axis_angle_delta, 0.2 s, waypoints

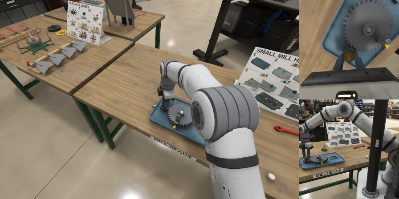R 243 643 69, 0 0 -100, -24 -97 0, 33. Base. Head 65 49. Camera -44 221 669, 28 60 -75, 91 -42 0

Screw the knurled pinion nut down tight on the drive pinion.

position: 0.0 0.1 0.0; rotation: 0.00 0.00 -1.00 52.6; gripper: 2.6
base: 0.0 0.0 -0.1
